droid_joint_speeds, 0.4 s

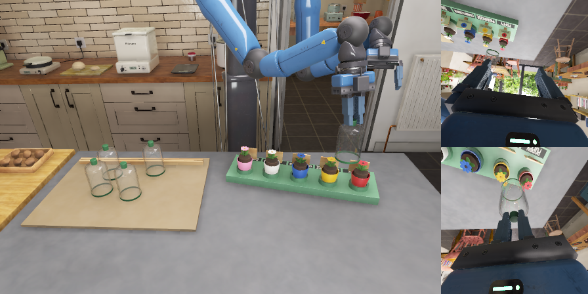R joints -30 39 80 -9 -104 32, 627 59 1140, 30 -1 -95, 9 100 2, 18. L joints 32 -2 135 42 -101 -42, 462 283 1161, 64 -37 -67, 50 87 0, 94. Torso joints 824. Base. Camera 1232 -470 1487, -84 22 -50, 27 96 -4

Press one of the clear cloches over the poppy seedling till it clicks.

[-0.13, 0.34, -0.69, -0.01, 0.23, 0.15, 0.91, 0.00, 0.00, 0.00, 0.00, 0.00, 0.00, 0.00, 0.000, 0.000, 0.000, 0.000]
